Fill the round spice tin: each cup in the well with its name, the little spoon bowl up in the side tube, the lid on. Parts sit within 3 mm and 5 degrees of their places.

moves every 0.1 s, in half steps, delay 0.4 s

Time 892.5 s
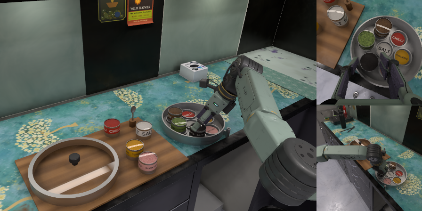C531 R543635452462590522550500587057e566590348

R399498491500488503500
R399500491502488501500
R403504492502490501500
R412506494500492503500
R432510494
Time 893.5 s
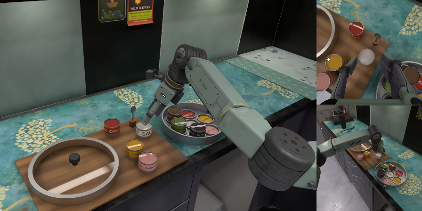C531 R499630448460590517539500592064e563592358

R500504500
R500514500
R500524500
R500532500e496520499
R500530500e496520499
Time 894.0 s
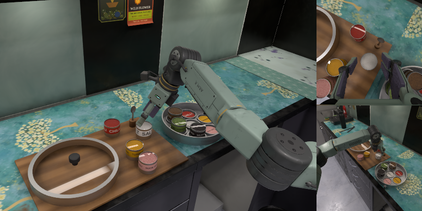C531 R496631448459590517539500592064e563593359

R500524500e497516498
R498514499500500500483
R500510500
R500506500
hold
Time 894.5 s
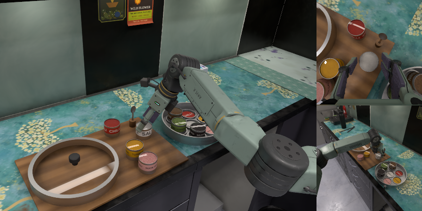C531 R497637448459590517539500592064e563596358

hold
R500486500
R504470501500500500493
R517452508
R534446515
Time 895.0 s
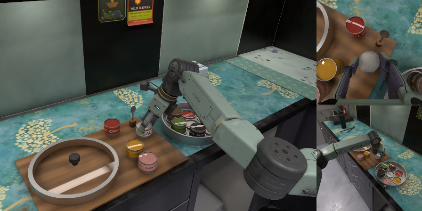C531 R496640448459590517539500592053e562598358

R557454528500500500504
R575468537
R583482540
R584492541
R588498543
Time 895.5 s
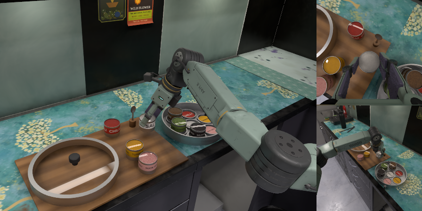C531 R500631449459590517539500592053e563593359

R588500543
R583500540
R574500535
R555504526
R538506519
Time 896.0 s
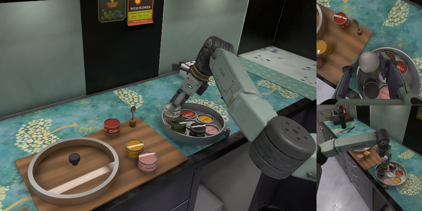C531 R523626460459589517539500592053e564587362

R518504509
hold
hold
hold
hold
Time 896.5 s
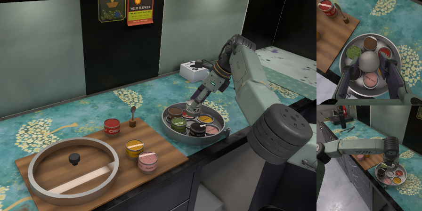C531 R540627469459590517539500592053e565584369

hold
R498514499
R497530500
R497540500
R502542501
R503538500
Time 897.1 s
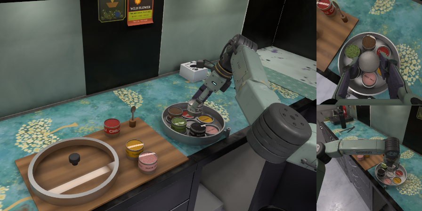C531 R541627469459590517539500592053e565584369

R500530500
R500522500
R500516500
hold
R500502500
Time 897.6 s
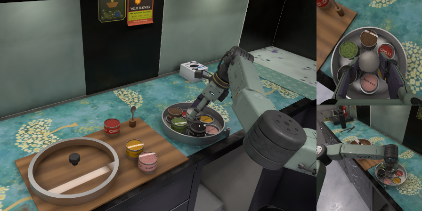C531 R541637469459590517539500592053e563589369

hold
hold
R500502500500500500510
R500502500500500500505
hold
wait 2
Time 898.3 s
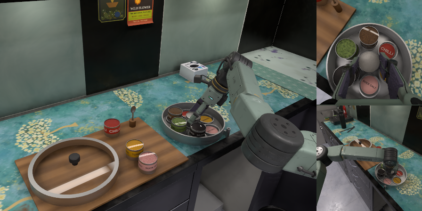C531 R540641469459590517539500592053e563590368

hold
R500480500
R500460500
R500448497
R494448491500500500506
R478456469
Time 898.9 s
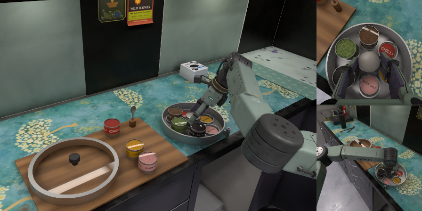C531 R541641469459590517539500592058e563590368

R464468445
R451484426e507510435
R444494415500500497500
R440500410
R440500407
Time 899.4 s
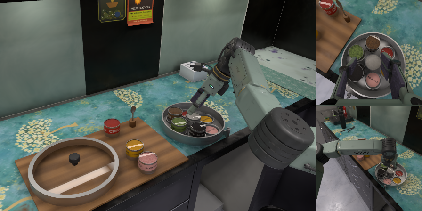C531 R537628464459590517539500592064e564585366

R440500407
R440500407
R440500410498500499500
R440502410
R445508414
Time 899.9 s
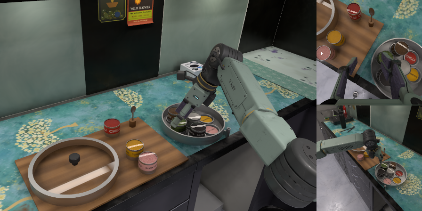C531 R522626440460590517539499592064e568589346

R449516419
R461522438
R475520464
R488514483
R496504495
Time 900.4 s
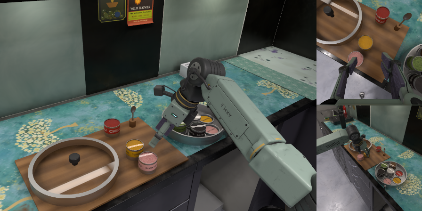C531 R506628416461591517539500592064e573593331

hold
hold
R500512500
R502526501
R502532501
R502532501
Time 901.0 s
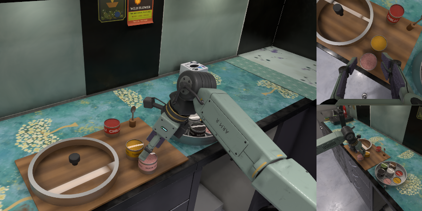C531 R501631408461590517539500592064e575597326

R500524500
R498516499500500500483
R500508500
R500506500
hold
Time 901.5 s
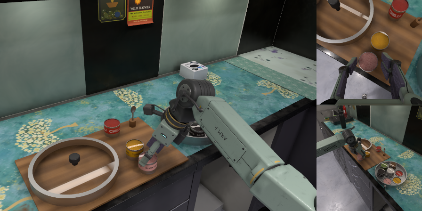C531 R501637409461590517539500592064e575599325

hold
hold
R500502500500500500493
R500502500500500500504
hold
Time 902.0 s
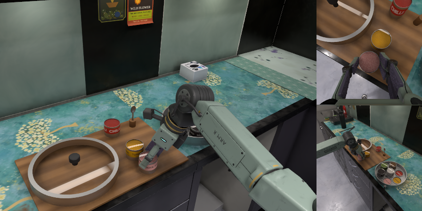C531 R501640408461590517539500592053e575601325

hold
R500484500
R502466504
R517452518
R535448534
R553458552e492472524
R569470565e488478529
R573484570
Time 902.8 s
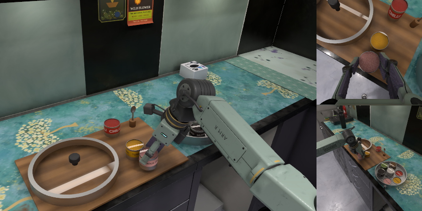C531 R502635409461590517539500592053e575599325

R573492570
R571496571
R575498574
R577500573
R577500573
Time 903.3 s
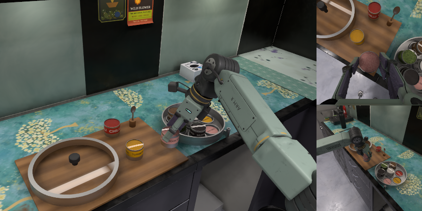C531 R518626425460590516539500592053e573592331

R573500570
R573500570
R569500567
R565500564
R550504547
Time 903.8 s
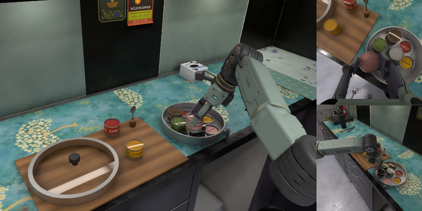C531 R539626445460590516539500592053e569586344

R533506532
R516504515
R505500504
hold
hold
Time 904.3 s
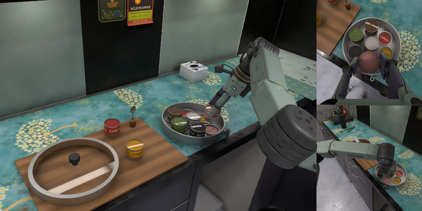C531 R556627461460590516539500592053e567581361

R499514502
R497530500
R497540500
R500544500
R503538500
R500530500
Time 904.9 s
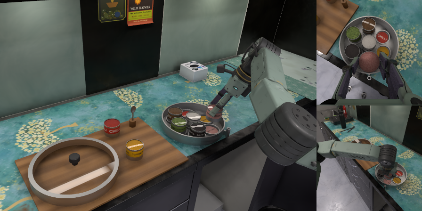C531 R557629463461590516539500592053e566582364

R500522500e494518501
R500514500
R500508500
hold
hold
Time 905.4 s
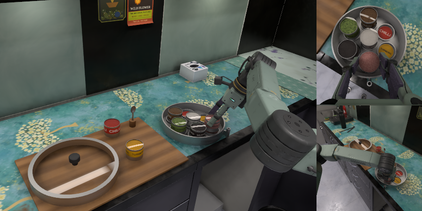C531 R557639463461590517539500592053e565585363

R500502500500500500510
R500502500500500500505
R500500500
hold
hold
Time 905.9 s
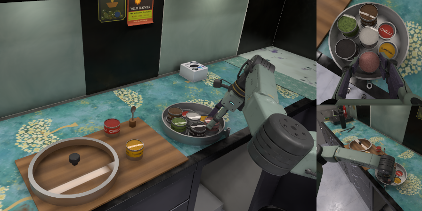C531 R557641463461590517539500592053e564587364

hold
R500484500
R498466499
R495458496
R488456493500500500506
R467466480498502499500
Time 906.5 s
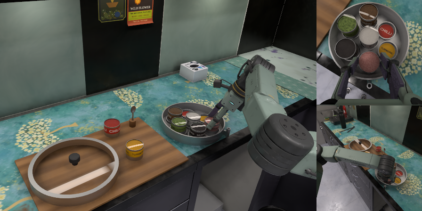C531 R557641463461590517539500592058e564587364

R444476465500506500500
R426488455500512500500
R418494449500518500500
R417498447502524501500
R417500447502528501500
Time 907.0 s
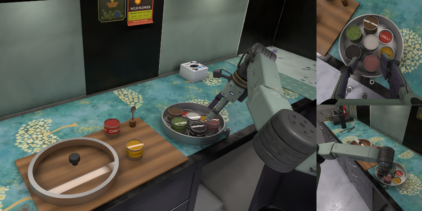C531 R553631460461591516540500592062e566583361

R412500447502532501500
R414500448500532503500
R415500446499532502500
R417500447500532500500
R416500449502528501500
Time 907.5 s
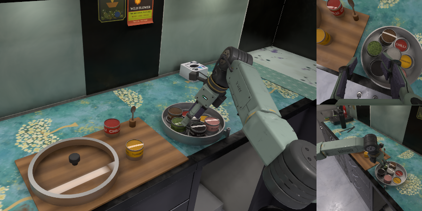C531 R531629447465590524556500583064e567591344

R414500448500526503500
R422502451500520503500
R426506455500512503500
R447510468499506502500
R466512479
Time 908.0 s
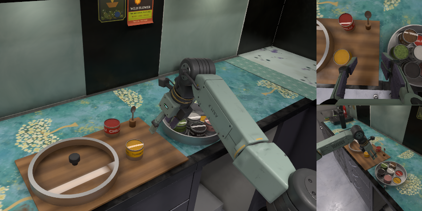C531 R508629432474590534578499563064e568599337

R484508491
hold
R500500500
hold
R500502500
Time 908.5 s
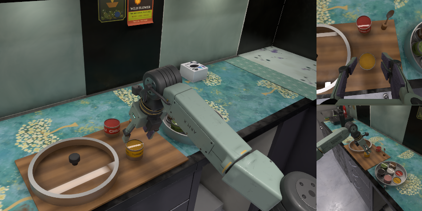C531 R491631421477590537585500553064e567603339

R500512500
R500524500
R500532500
R500532500
R500524500
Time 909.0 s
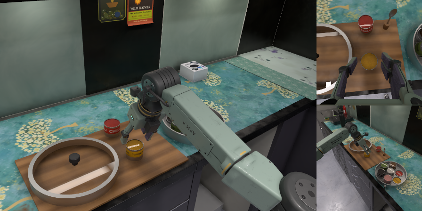C531 R490631421476590536584500554064e567603339

R500516500500500500483
R500508500
R500504500
hold
R500502500
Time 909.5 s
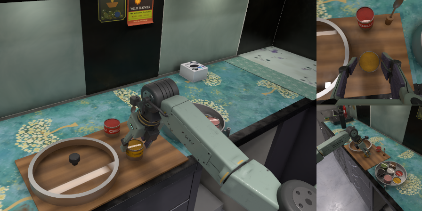C531 R490639421476590536584500554064e567606338

hold
R500502500500500500493
R500500500
R500486500
R503468502
R518450516
R534448531
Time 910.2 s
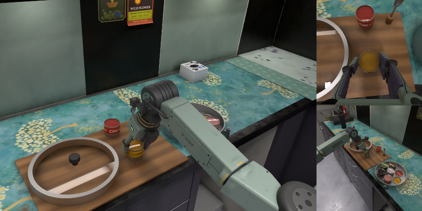C531 R490640421476590537584500554053e567607337

R552458547
R565470559e498490509
R572482567e496494512
R574492568e496488515
R574496568
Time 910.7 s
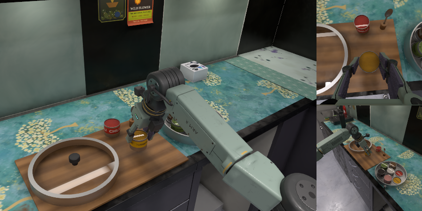C531 R494631424476590536584500554053e567602339

R574498568
R574498568
R575500569
R575500569
R573500565
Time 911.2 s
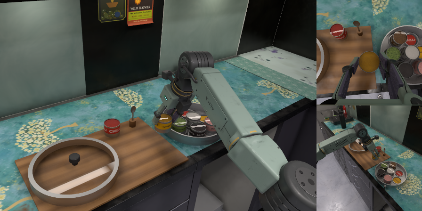C531 R516626444476590536584501554053e566597344

R573500565
R574498568
R569498565
R564502558500502500504
R551504546
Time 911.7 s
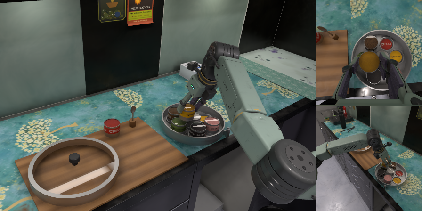C531 R534626461476590536584501554053e564594353

R533504530
R518504513
R506502505501500498500
R500500500
hold
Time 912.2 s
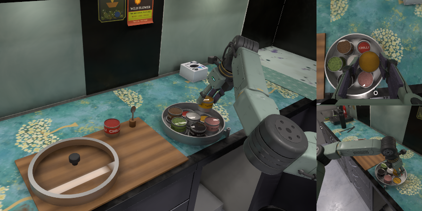C531 R552626478476590536584501554053e563589367

hold
hold
R500514500
R500528500
R499538502
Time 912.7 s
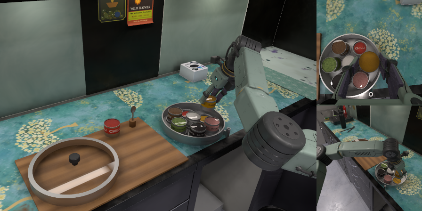C531 R554627479477590537584500554053e563589368

R498542499e494526498
R500540500
R500530500
R500520500
R498516499
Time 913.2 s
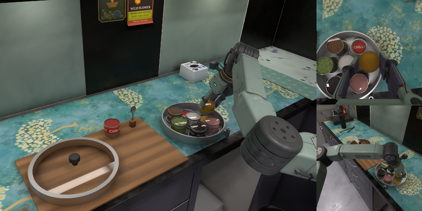C531 R554634480477590537584500554053e562592368

hold
R500504500
hold
hold
R500500500500500500510
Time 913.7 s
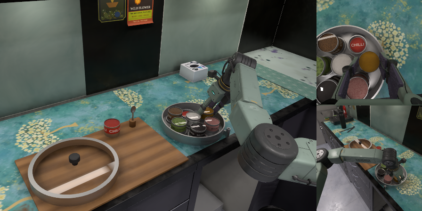C531 R554640479477590537584500554053e561596367

R500500500500500500505
hold
hold
hold
hold
R500482500
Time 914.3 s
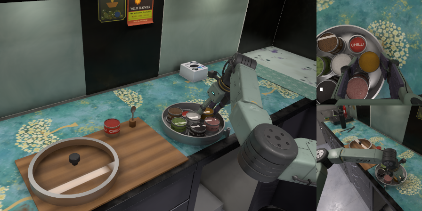C531 R554641479476590537584500554058e561596367

R500460500
R500432500
R500410500
R498402499
R491398498500500500506
R472404491500498500500
R449416482500496500500
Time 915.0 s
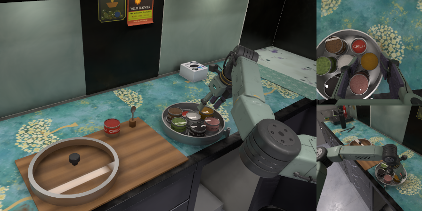C531 R554632479477590537584500554058e562592368

R426436472500492500500
R410450467502486501500
R402468467502480501500
R399478464499476502500
R398488463500472503500
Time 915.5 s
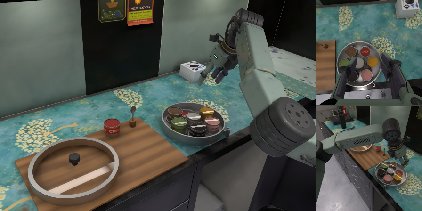C531 R546604476476590536583500555064e566580369

R396492462500470503500
R398500463500470503500
R399508464500468503500
R399522464500468503500
R402534464500472503500
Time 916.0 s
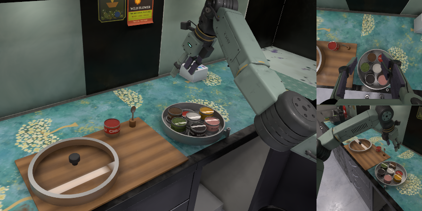C531 R519596467469590531570500572064e567577370

R407548467500478503500
R416560472500482503500
R426574475500486503500
R434584475500490503500
R443588479500492503500
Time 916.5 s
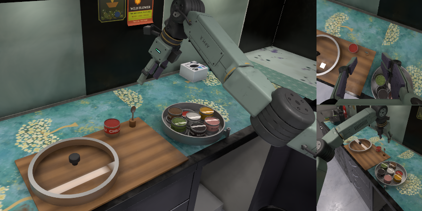C531 R494600457462590522550500587064e566579375

R454586485
R469570492
R481550496
R491524498
hold
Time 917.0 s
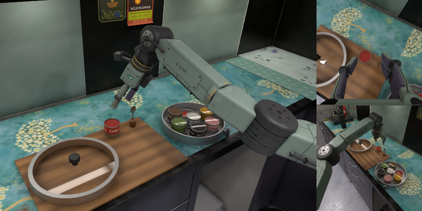C531 R474620450459589518539500592064e563589379

hold
hold
R500512500
R500524500
R499532502
